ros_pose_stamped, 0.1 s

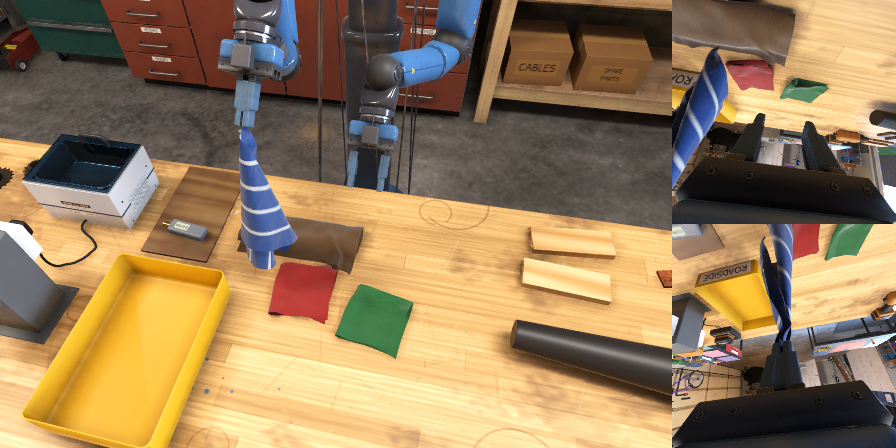R 575 -144 1285, 67 -7 -73, 10 99 -1, 2. L 504 55 1079, 71 -7 -70, 9 100 0, 51. Camera 1181 131 1799, -61 -13 -78, -16 99 -4
right_pose: {position: {x: 0.5748, y: -0.1437, z: 1.2848}, orientation: {x: 0.047, y: 0.930, z: -0.022, w: 0.364}}
right_gripper: {position: 0.0023}
left_pose: {position: {x: 0.5040, y: 0.0549, z: 1.0787}, orientation: {x: 0.042, y: 0.922, z: -0.019, w: 0.384}}
left_gripper: {position: 0.0512}

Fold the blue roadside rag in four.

right_pose: {position: {x: 0.5748, y: -0.1437, z: 1.2849}, orientation: {x: 0.046, y: 0.930, z: -0.021, w: 0.364}}
right_gripper: {position: 0.0000}
